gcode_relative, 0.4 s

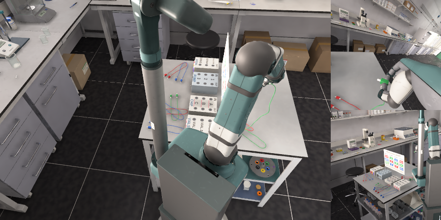R 562 39 370, 11 27 -96, 94 -33 1, 2, tips 18 34 107, 19 56 108, 6 46 62. Base. Camera -366 -159 1173, 46 45 -76, 66 -75 -5

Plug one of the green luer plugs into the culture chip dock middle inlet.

G91 G1 X9.0 Y1.5 Z79.9 A-5.2 B4.4 C7.0 S0.0
M100 (thumb) 0.7 -1.3 0.9
M100 (index) 0.1 1.5 0.5
